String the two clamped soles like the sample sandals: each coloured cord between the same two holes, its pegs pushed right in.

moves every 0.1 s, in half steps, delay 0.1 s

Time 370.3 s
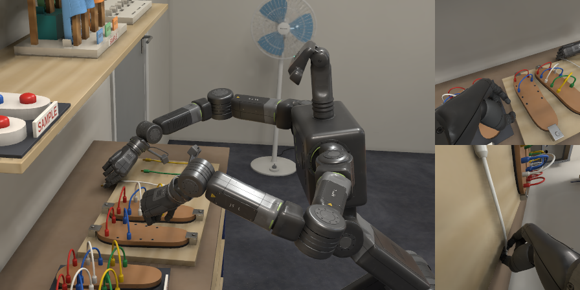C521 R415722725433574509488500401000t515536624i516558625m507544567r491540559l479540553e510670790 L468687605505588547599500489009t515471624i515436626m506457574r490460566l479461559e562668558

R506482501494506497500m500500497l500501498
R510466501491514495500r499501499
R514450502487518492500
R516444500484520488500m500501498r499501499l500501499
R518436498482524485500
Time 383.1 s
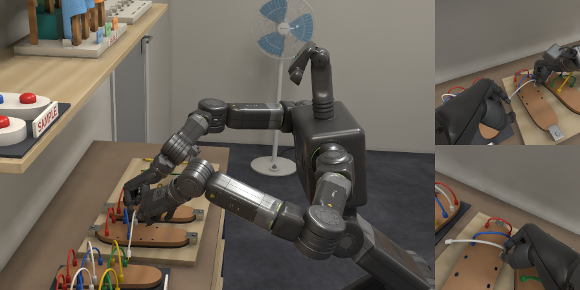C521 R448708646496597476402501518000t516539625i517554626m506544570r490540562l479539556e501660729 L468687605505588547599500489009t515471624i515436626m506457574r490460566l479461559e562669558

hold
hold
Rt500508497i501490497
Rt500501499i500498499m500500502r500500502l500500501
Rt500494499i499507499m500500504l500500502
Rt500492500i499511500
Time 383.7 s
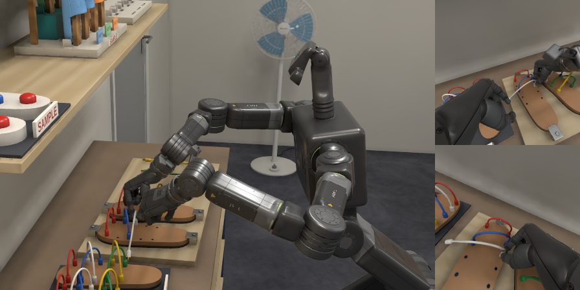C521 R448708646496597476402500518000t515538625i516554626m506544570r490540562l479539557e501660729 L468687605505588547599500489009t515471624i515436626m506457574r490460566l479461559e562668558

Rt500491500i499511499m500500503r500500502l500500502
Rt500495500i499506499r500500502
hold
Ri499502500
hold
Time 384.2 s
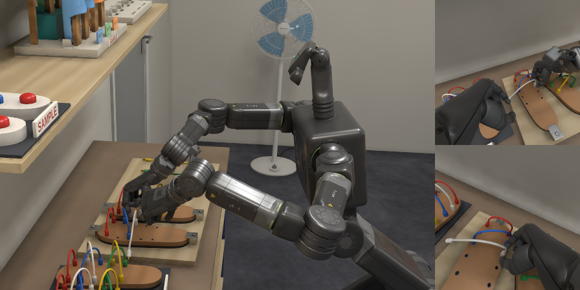C521 R448709646496597476402501518010t515529624i515564625m506544575r490540566l478539559e501660729 L469687605505588547599500489009t515471624i515436626m506457574r490460566l479461559e562668558

Ri499503501
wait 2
R501476506
R499456510
R489442521496498501500e499470520
R475442533490496501500i500499500e495474536
R455448552486496502500e491486553
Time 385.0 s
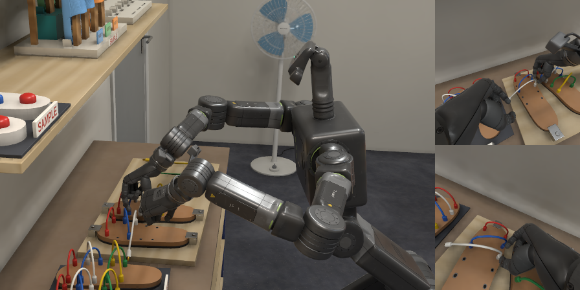C521 R447702648496597475402501518011t515529624i515566625m506544575r490540566l478539559e501657731 L468687605505588547599500489009t515471624i515436626m506457574r490460566l479461559e562668558

R439458564482496502500e491500565
R430464571479494503500
R432466570477494503500
R441470561479494503500 L495496505490498501500
R451474552484496502500 L489496509480498501500
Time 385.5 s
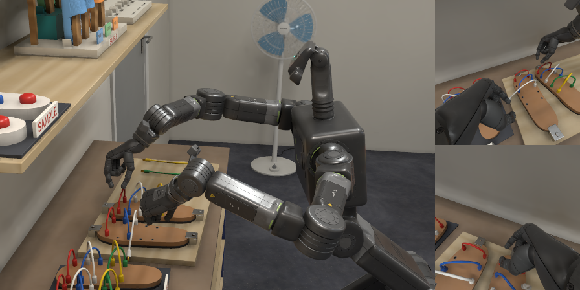C521 R432691663496591460401501513010t515529624i515565625m506544575r490540566l478539559e499656748 L468687606505588547599500489009t515471624i515436626m506457574r490460566l479461559e562668558

R472484530 L484496514469498502500
R490494513498500502500 L480496513463496503500
L480494515461496503500
L479496517461496503500
L479498517463496503500
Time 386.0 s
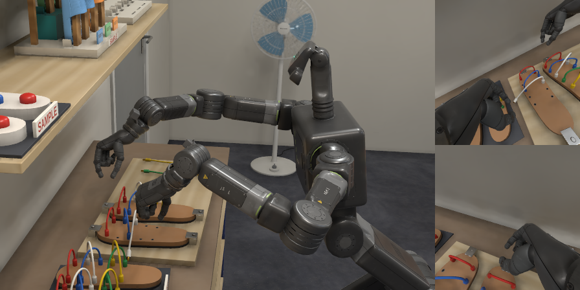C521 R424687670495588453401500511010t515529624i515565625m506544575r490540566l478539559e499658753 L464687607502598522600500492009t515471624i515436626m506457574r490460566l479461559e553667561

L478498517463496503500
L476510517463496503500
L476524517467496502500
L474546517471496502500e463502523
L472560516475498503500
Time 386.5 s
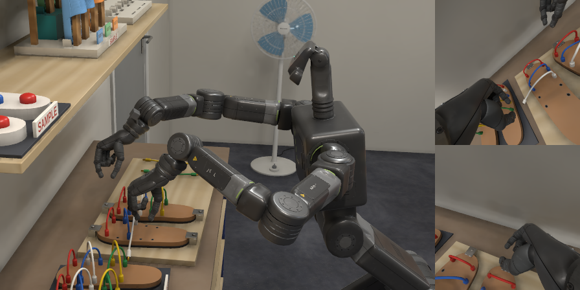C521 R425687670495588453401500511010t515529624i515565625m506544575r490540566l478539559e499658753 L457690610499599490600500496009t515471624i515436626m506457574r490460566l479461559e541665568

L469568518475498503500
L470568516478498501500
L474560515480498501500
L478550511484498502500
L489526509
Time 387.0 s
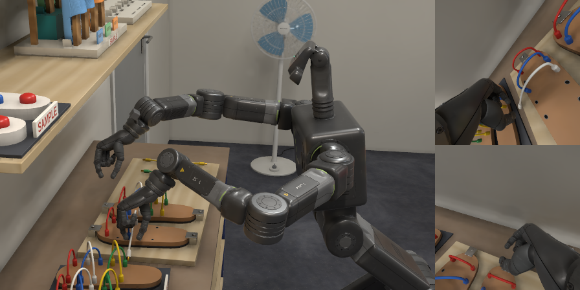C521 R424687670495588453401500511010t515529624i515565625m506544575r490540566l478539559e499658753 L449707613499595469600501498009t515471624i515436626m506457574r490460566l479461559e533669574

hold
L502496500
hold
hold
hold
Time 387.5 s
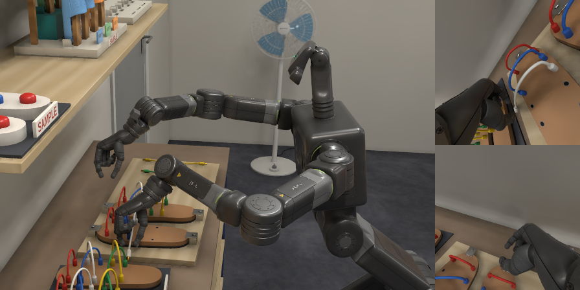C521 R425687669495588453401500511010t515529624i515565625m506544575r490540566l478539559e499658753 L447710613498594466600502498009t515471624i515436626m506457574r490460566l479461559e531671576

L502510500
L502520498
L504526499
L504524499
L502514500
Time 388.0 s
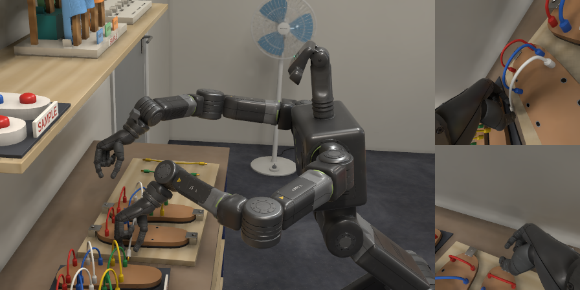C521 R425687669495588453401500511010t515529624i515565625m506544575r490540566l478539559e499658753 L447715613498594466600501498009t515471624i515436626m506457574r490460566l479461559e531673575

L502504500
Le498492500
hold
hold
Lt500498501i500504500
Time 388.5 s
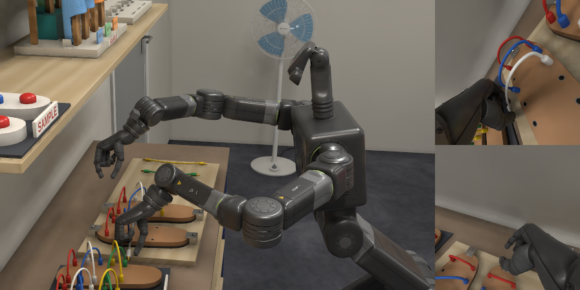C521 R425687670495588453401500511010t515529624i515565625m506544575r490540566l478539559e499658753 L447717613498594466600502498009t515471624i515436626m506457574r490460566l479461559e532672575

Lt500496501i500506500
Lt500496500i500506500
Lt500494500i501506500
Lt500494500i501506500
Lt500497499i501505499
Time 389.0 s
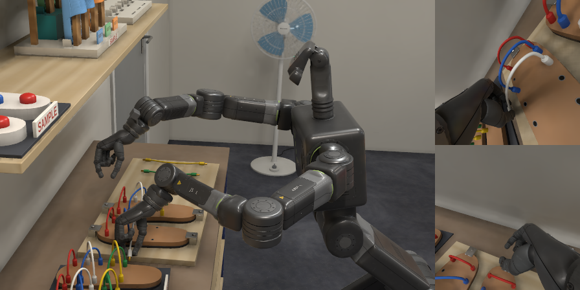C521 R425687670495588453401500511010t515529624i515565625m506544575r490540566l478539559e499658753 L447716613498594466600502498002t515467625i516442626m506457574r490460566l479461559e532672575

Lt501490496i502512495m500500498r500499498l500500499
Lt502483493i503518492m500500497r500500497l500500497
Lt502479492i503519491m500500497l501500497
Li503519492m500500497r500500497
Lt503479492m500500497r500500497l501499498
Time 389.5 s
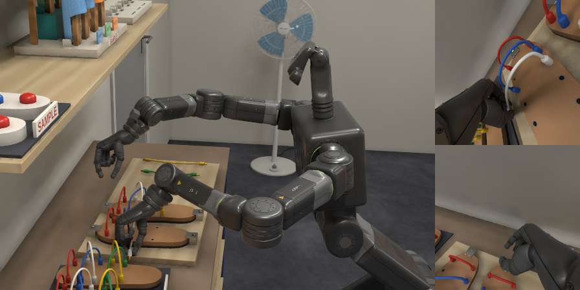C521 R425687670495588453401500511010t515529624i515565625m506544575r490540566l478539559e499658753 L447716613498594466600502498000t514465624i516445625m506456571r490460563l479461557e532672575

Lm500500497l500500498
Lt503480493m500500497r500500497l500500498
Lm500500497l500500498
L502494502
L499478504506500501500m500500497r500499497l500499498
L497460506514500500500
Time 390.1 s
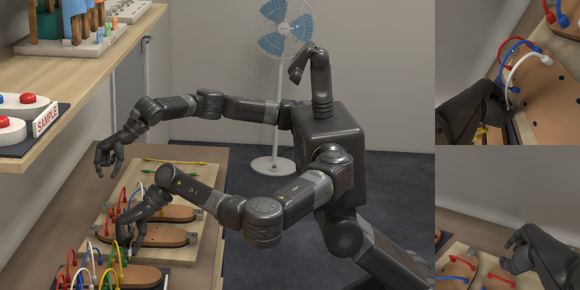C521 R425687669495588453401500511010t515529624i515565625m506544575r490540566l478539559e499658753 L447716613498594466600502498000t514465624i516444625m506456566r490460559l479460553e532672575

L495446505520498501500
L495442509524498499500t504480493m500499498r499499499l500499499
L492450511530500500500
L490468513532500500500
L488486513534498501500r500498499
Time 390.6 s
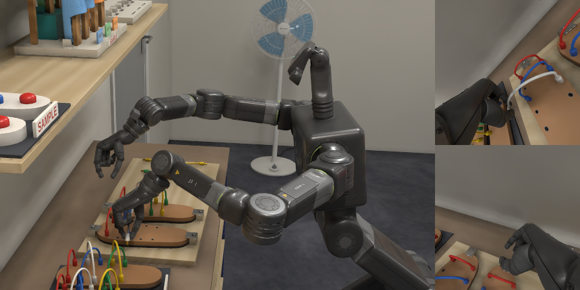C521 R425687669495588453401500511010t515529624i515565625m506544575r490540566l478539559e499658753 L446705615498599484600501499000t515465624i516444625m506455563r490459557l478458551e533669574

L488494515536498501500
L488496515538498501500
L488498515536498501500
L488498516536498501500
L488500516538498501500e504514499
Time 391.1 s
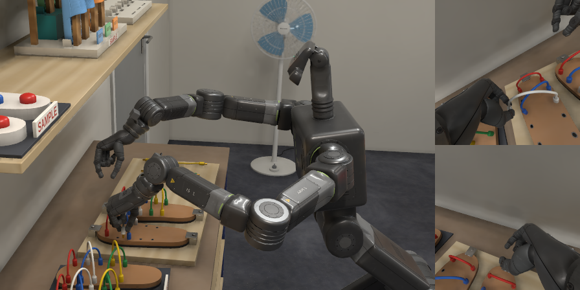C521 R425687669495588453401500511010t515529624i515565625m506544575r490540566l478539559e499658753 L442703619499599517600501501000t515465624i516444625m506455563r490457556l478458551e534673573

L488504516538498501500
L488506515534498501500
L490512515528498500500
L492514515522498499500
L496510512514500500500
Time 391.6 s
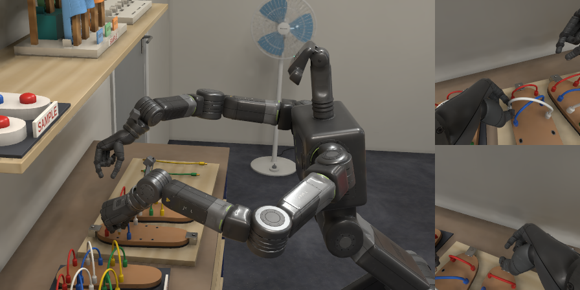C521 R425687669495588453401500511010t515529624i515565625m506544575r490540566l478539559e499658753 L438705624499588547600500503000t515465624i516444625m506455563r490457556l478458551e535678573

hold
L502496502
hold
hold
L500500500
L500502500
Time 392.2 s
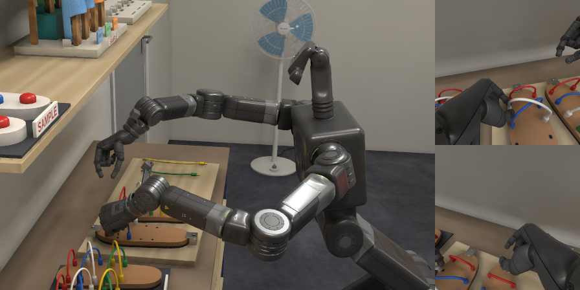C521 R425687670495588453401500511010t515529624i515565625m506544575r490540566l478539559e499658753 L438706626499585552600500503000t515465624i516444625m506455563r490457556l478458551e535679573

L500504500
L502506502
L502510502
L502510502
hold
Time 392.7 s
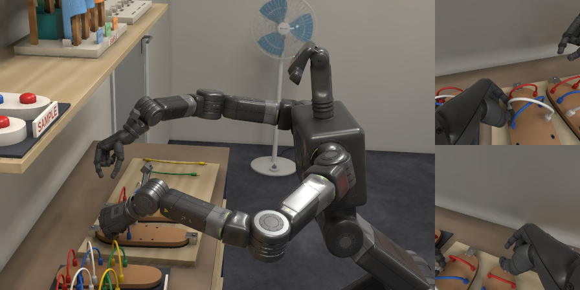C521 R425687670495588453401500511010t515529624i515565625m506544575r490540566l478539559e499658753 L437709625499585552600500503000t515465624i516444625m506455563r490457556l478458551e535680573

hold
hold
L504504503496500499500t505472488i505527487
L506506503494500501500t505471486i505529485
L506508503t505470486i506529485
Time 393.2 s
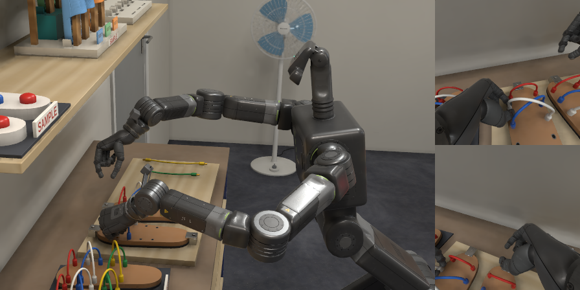C521 R425687670495588453401500511010t515529624i515565625m506544575r490540566l478539559e499658753 L437709625498586551600500503000t516464624i516444625m506455563r490457556l478458551e535681573

L506512501i506530484
L504514501
L502514500
L504514499
L506512499
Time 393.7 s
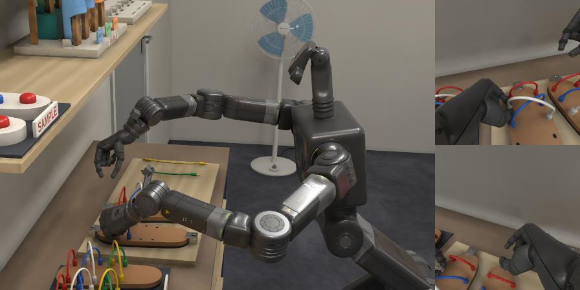C521 R425687670495588453401500511010t515529624i515565625m506544575r490540566l478539559e499658753 L437710625497586551600501503000t517464624i516444625m506455563r490457556l478458551e536681573

hold
L508512501
L508512503
L506512503
L501506504
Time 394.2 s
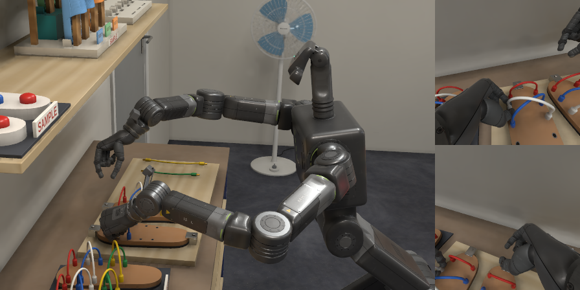C521 R425687670495588453401500511010t515529624i515565625m506544575r490540566l478539559e499658753 L437710625497586551600502503000t517464624i516444625m506455563r490457556l478458551e536681573

L501502504
L502502502
hold
hold
Lt502485495i503516494
Lt501500500i500501500
